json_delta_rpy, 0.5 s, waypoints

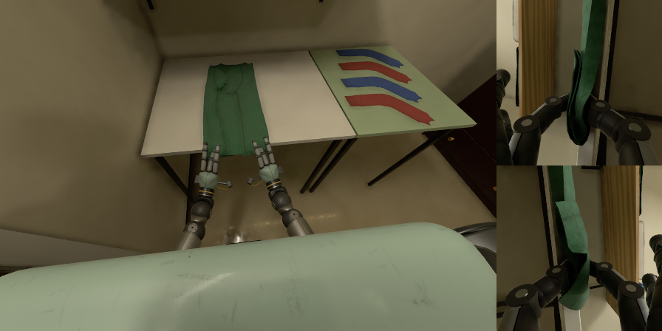R 546 -98 748, 93 26 25, -26 -1 97, 1, tips 0 -10 146, 23 79 145, 0 8 148, -23 78 145. L 543 85 746, 94 -26 24, 25 1 -97, 0, tips 0 9 146, 23 -78 145, 0 -9 148, -23 -86 142. Base. Head -6 59. Camera 119 -7 1334, 51 -6 -86, -11 -99 0

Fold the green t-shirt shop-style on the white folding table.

{"right": {"position": {"x": -1.1, "y": 0.4, "z": 11.1}, "rotation": {"roll": 0.0, "pitch": 4.4, "yaw": 0.0}, "grip": 0.00, "thumb": {"thumb_x": 0.0, "thumb_y": 35.2, "thumb_z": -23.4}, "index": {"index_x": 0.0, "index_y": -0.8, "index_z": 0.7}, "middle": {"middle_x": 0.0, "middle_y": -48.8, "middle_z": -41.1}, "ring": {"ring_x": 0.0, "ring_y": -0.4, "ring_z": 0.2}}, "left": {"position": {"x": -2.2, "y": -1.0, "z": 12.1}, "rotation": {"roll": -0.5, "pitch": 4.6, "yaw": 0.0}, "thumb": {"thumb_x": 0.0, "thumb_y": -35.3, "thumb_z": -23.7}, "index": {"index_x": 0.0, "index_y": -0.4, "index_z": -0.1}, "middle": {"middle_x": 0.0, "middle_y": 49.5, "middle_z": -40.5}, "ring": {"ring_x": 0.0, "ring_y": -3.7, "ring_z": -2.6}}, "base": {"forward": -0.1, "left": 0.0, "turn_left": 0.0}}
